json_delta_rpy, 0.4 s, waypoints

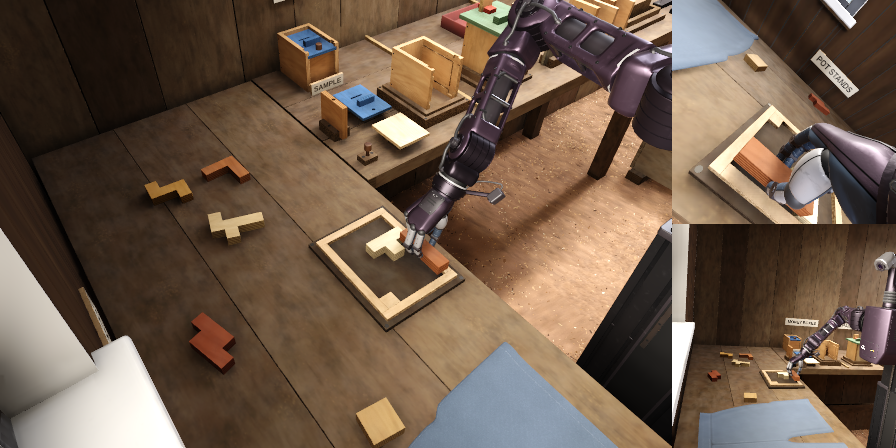R 282 -385 55, 0 0 -100, 100 -1 0, 22, tips 13 22 104, 20 57 105, 6 57 105, -8 35 47, -18 35 43. Base. Camera 796 54 795, -40 -57 -72, -81 59 -1

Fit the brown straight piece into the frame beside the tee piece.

{"arm": {"position": {"x": 5.3, "y": -6.3, "z": -10.0}, "rotation": {"roll": 0.0, "pitch": 0.2, "yaw": -0.3}, "grip": 0.10, "thumb": {"thumb_x": 1.0, "thumb_y": 14.9, "thumb_z": -4.2}, "index": {"index_x": -0.8, "index_y": -7.2, "index_z": -1.8}, "middle": {"middle_x": -0.5, "middle_y": -7.3, "middle_z": -2.5}, "ring": {"ring_x": -0.1, "ring_y": 0.1, "ring_z": -0.2}, "little": {"little_x": 0.3, "little_y": 0.0, "little_z": 0.0}}, "base": {"forward": -0.2, "left": 0.2, "turn_left": 0.0}}
